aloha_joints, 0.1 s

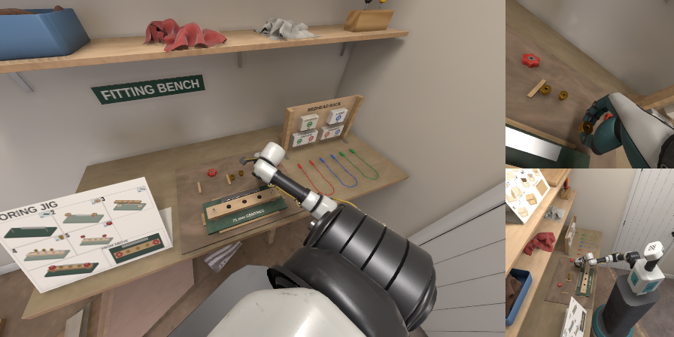R joints -3 42 110 17 -74 44, 432 -450 108, 1 0 -100, 87 -49 1, 17, tips 16 29 124, 24 61 125, 6 62 125, -10 41 58, -21 41 53. Torso joints 446. Base. Head -42 46. Camera 51 -60 699, 51 -46 -73, -68 -74 0
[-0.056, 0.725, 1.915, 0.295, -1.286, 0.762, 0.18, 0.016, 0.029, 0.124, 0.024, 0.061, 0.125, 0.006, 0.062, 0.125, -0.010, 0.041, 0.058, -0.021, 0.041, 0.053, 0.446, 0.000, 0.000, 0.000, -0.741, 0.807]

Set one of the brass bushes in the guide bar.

[-0.215, 0.752, 2.130, 0.246, -1.353, 0.896, 0.03, 0.018, 0.053, 0.115, 0.022, 0.049, 0.121, 0.005, 0.049, 0.119, -0.011, 0.042, 0.056, -0.021, 0.042, 0.051, 0.446, 0.000, 0.000, 0.000, -0.741, 0.807]
